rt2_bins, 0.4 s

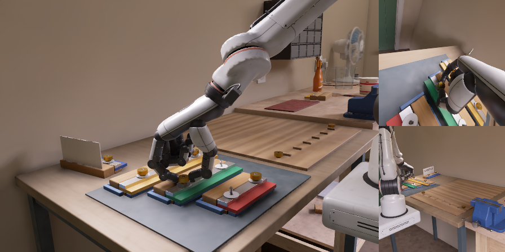R 416 403 35, 0 -1 -100, 87 50 -1, 7, tips 19 45 155, 29 84 156, 9 63 99, -14 58 88, -31 58 79. Camera -38 858 317, 67 -71 -24, -73 -68 -4

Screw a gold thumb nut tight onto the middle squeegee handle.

0 128 128 128 128 128 128 233 128 119 130 127 137 130 128 128 128 128 128 128 128 128 128
